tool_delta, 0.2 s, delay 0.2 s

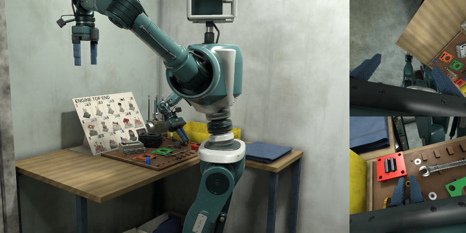R 63 449 1848, 56 71 -43, -61 0 -79, 11. L -312 47 1325, 0 100 0, 24 0 97, 110. Base. Camera 1330, 0 18 98, 100 -2 0

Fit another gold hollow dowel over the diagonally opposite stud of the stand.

R537487425477500522489 L500500500 B500500500
